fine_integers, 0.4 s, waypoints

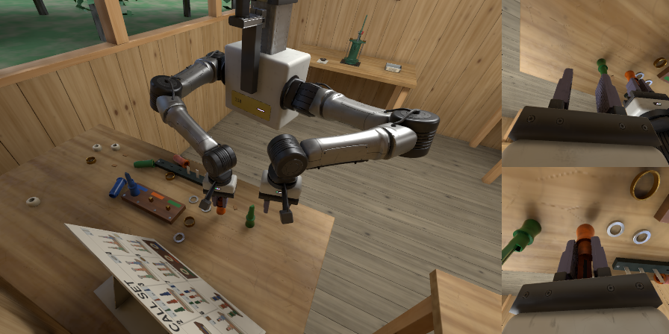R 472 189 83, 1 0 -100, 50 -86 0, 20. L 460 381 200, 0 0 -100, 47 -88 0, 37. Base. Camera 828 548 692, -61 -43 -67, -62 78 6
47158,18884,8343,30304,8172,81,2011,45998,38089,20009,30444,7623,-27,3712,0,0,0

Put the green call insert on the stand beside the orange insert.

50390,13387,10823,31101,-3923,95,1218,45274,35329,18370,30189,8572,-22,3712,-23,5,0
